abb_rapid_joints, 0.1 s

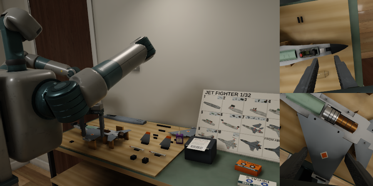R joints 111 5 -114 123 -83 61 91, 403 38 879, 0 0 -100, 34 -94 0, 95. L joints 119 50 -124 121 -80 71 63, 513 276 927, 0 0 -100, 1 100 0, 40. Torso joints 647. Base. Camera -350 -816 1315, 80 57 -20, 57 -82 -6
T_ROB_R: MoveAbsJ [110.7,5.4,-114.4,123.0,-83.5,60.7,91.3], vmax, fine, tool0;
T_ROB_R: g_MoveTo 95.2;
T_ROB_L: MoveAbsJ [118.9,49.6,-124.1,120.9,-79.7,71.3,63.5], vmax, fine, tool0;
T_ROB_L: g_MoveTo 40.4;
Set_torso [646.9];
Set_base [0.0,0.0,0.0];

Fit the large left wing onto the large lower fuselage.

T_ROB_R: MoveAbsJ [110.4,5.4,-114.6,123.0,-84.0,60.5,91.4], vmax, fine, tool0;
T_ROB_R: g_MoveTo 92.8;
Set_base [0.0,-0.1,0.0];
